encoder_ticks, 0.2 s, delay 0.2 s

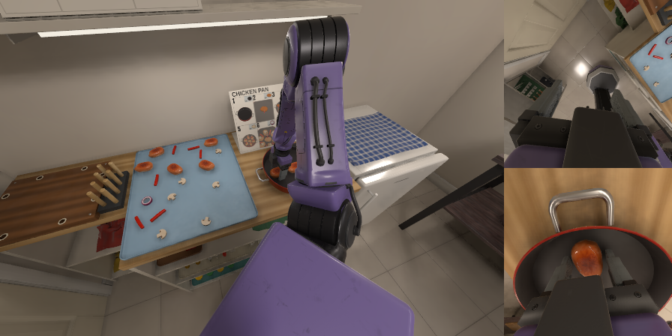R joints 152 26 -47 118 18 -29 -113, 288 -536 25, 0 0 -100, 85 -53 0, 65. L joints 151 44 50 78 -2 -135 75, 493 319 406, 0 0 -100, 0 -100 0, 94. Torso joints 749. Base. Head -54 49. Camera 96 -64 613, 39 -54 -75, -81 -58 0
3777,2346,1514,3396,2254,1724,763,65,3765,2545,2620,2934,2027,509,2903,94,749,0,0,2048,1430,2602

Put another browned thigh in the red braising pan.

3783,2254,1503,3343,2305,1589,897,68,3764,2543,2620,2932,2027,509,2902,94,749,0,0,2048,1430,2602
